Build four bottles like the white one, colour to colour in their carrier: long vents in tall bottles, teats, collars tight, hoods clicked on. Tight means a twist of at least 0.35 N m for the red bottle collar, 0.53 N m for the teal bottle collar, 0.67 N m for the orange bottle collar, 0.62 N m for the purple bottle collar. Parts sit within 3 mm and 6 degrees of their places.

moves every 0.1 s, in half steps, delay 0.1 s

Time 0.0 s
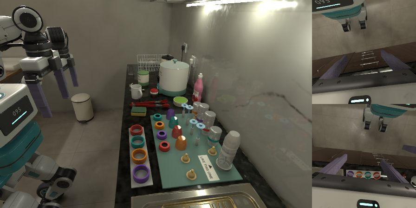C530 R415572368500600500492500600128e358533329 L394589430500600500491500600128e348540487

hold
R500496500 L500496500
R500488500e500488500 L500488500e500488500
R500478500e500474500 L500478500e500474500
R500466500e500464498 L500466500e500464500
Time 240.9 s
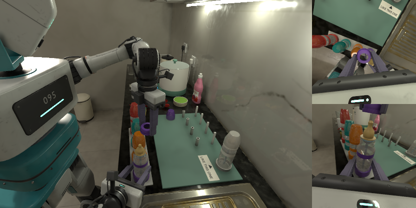C530 R490631353531536588594500466054e432588232 L493593360500600501567500426055e479533431

L481526445497484501500
L491546472498490499500
L497554492
L500548500
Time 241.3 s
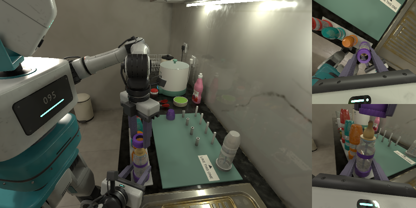C530 R490631353531536588594500467054e431588232 L489599350500600501573500432055e481535425

L502538501
L500520500
L500506500
hold
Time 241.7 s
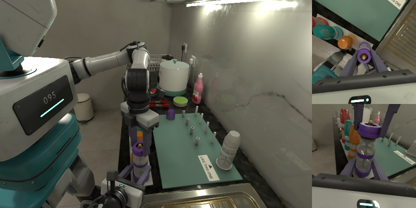C530 R490631353531536588594500467054e431588232 L489606350500600500573500432055e482538425

hold
L500502500
L500506500
L500510500
L500510500
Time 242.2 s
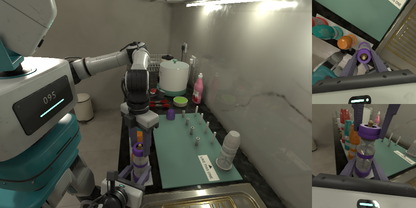C530 R490631353531536588594500467054e431588232 L489607350500600500573500432055e482538425

L502508501
L502506501
L500506500
L500506500
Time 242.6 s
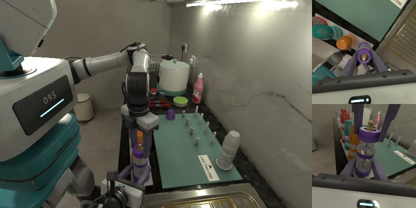C530 R490631353531536588594500467054e431588232 L489608350500600500573500432055e482539425

L500508500
L500510500
L500510500
L500506500
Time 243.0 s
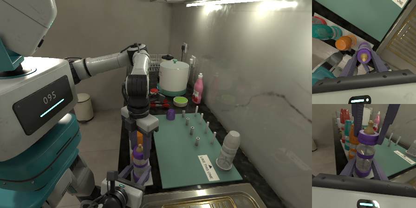C530 R490631353531535588594500467054e431588232 L489610350500600500573500432055e482540425

hold
hold
L500502500500514500500
L500502500500548500500
L500504500500578500500
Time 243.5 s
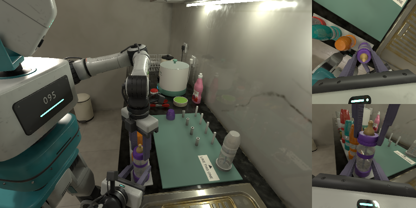C530 R490631353531535588594500466054e431588232 L489611350500600500567500426055e483541425

L502504501502590501500
L502504501502592501500
L502504501500590500500
L500504500500590500500
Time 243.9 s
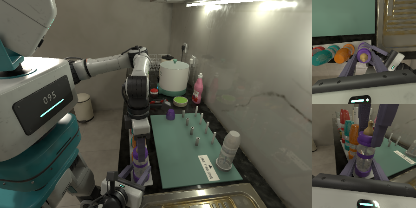C530 R490631353531535588594500466054e431588232 L489611350500600500506500400055e483543425

L500504500502592501500
L502504501502592501500
L502504501500590500500
L502502501500590500500
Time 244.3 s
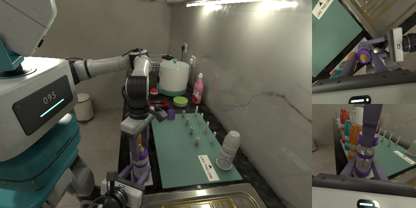C530 R490631353531535588594500466054e431588232 L489611350500600500441500419055e484546425

L502504501500592500500
L502504501500592500500
L500504500500590500500
L500502500500590500500
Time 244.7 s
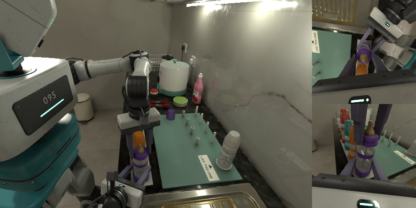C530 R490631353531535588594500466054e431588232 L489611350500600500403500475055e484548425

L502504501502592501500
L502504501502592501500
L502504501500590500500
L500502500500590500500
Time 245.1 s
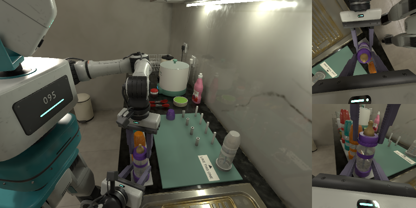C530 R490631353531535588594500466054e431588232 L489611350500600500410500543055e484550425

L500502500500590500500
L500504500500592500500
L502504501500592500500
L502504501502590501500
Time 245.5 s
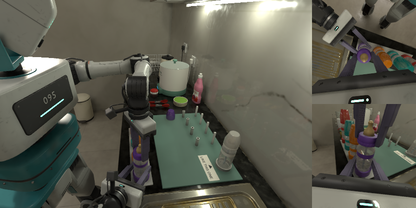C530 R490631353531535588594500466054e431588232 L489611350500600500458500591055e484551425

L502504501502590501500
L500504500500592500500
L500504500500592500500
L502504501502590501500
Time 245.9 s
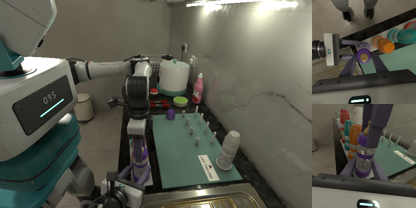C530 R490631353531535588594500466054e431588232 L489611350500600499525500597055e484553425

L502504501502590501500
L502502501500590500500
L500502500501570498511
L500502500501534498500
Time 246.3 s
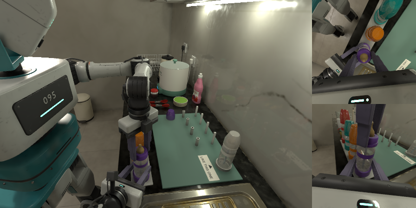C530 R490631353531535588594500466054e431588232 L489611350500600500579500561055e484554425

hold
L502502501
L500500500500500500500
L500496500
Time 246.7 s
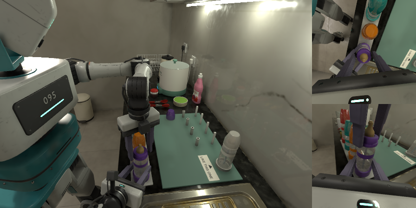C530 R490631353531536588594500467054e432588232 L489612350500600500584500554066e484554425

L500496500500478500500
L500496500500440500500
L500498500500416500500
L500500500500408500500
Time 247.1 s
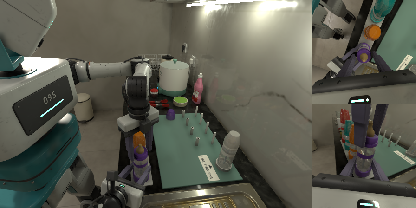C530 R490631353531536588594500467054e432588232 L489611350500600500565500576066e484553425

L500500500500406500500
L500500500500406500500
L500500500500406500500
L502500501500406500500
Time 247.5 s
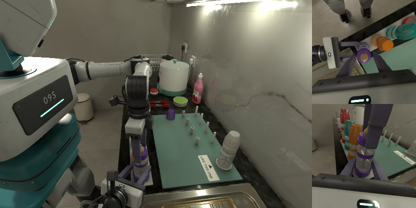C530 R490631353531536588594500467054e431588232 L489611350500600500500500600066e484553425

L502500501500406500500
L500500500500406500500
L501500498498406499500
L501500498498406499500
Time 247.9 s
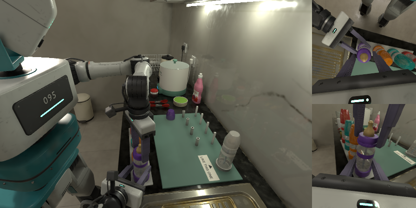C530 R490631353531536588594500467054e431588232 L489611350500600500434500575066e484552425

L500500500500406500500
L500500500500406500500
L500500500500406500500
L500502500500406500500
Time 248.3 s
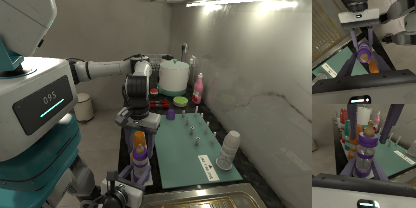C530 R490631353531536588594500467054e431588232 L489611350500600500401500514066e484551425

L500502500500406500500
L500500500500406500500
L500498500500406500500
L500500500500408500500
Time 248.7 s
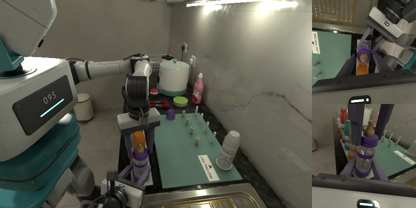C530 R490631353531536588594500467054e431588232 L489611350500600500416500445066e484550425

L502500501500408500500
L502500501500406500500
L500500500500406500500
L500500500500406500500
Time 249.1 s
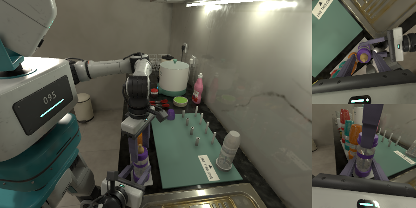C530 R490631353531536588594500467054e431588232 L489611350500600500472500404066e484549425

L500500500501406498500
L500500500501406498500
L500500500500416500480
L500500500500450500500
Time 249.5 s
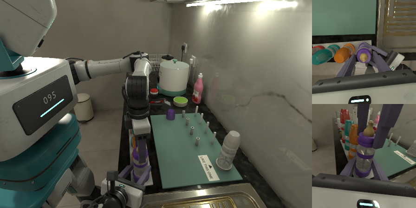C530 R490631353531535588594500467054e431588232 L489611350500600500541500409066e484548425

L500500500500482500500
hold
L500502500
hold
